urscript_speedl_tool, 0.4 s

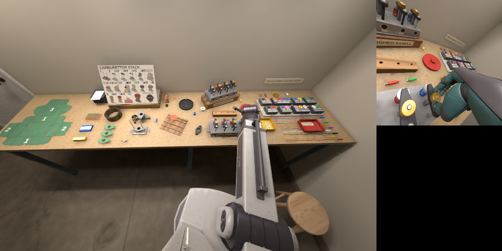R 398 704 537, 0 100 1, 72 0 69, 16, tips 13 31 121, 25 62 123, 7 64 123, -8 29 65, -17 31 56. Base. Camera 1678, 0 82 58, 100 0 0

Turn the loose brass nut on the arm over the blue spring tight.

speedl(in_tool([-0.003, 0.003, 0.000, -0.01, 0.00, -0.03]), a=5)
rq_move(202)
set_thumb([-0.012, -0.033, 0.010])
set_index([0.002, 0.021, 0.006])
set_middle([0.002, 0.020, 0.008])
set_ring([0.000, 0.000, 0.000])
set_little([0.000, 0.000, 0.000])
set_base([0.000, 0.000, 0.000])
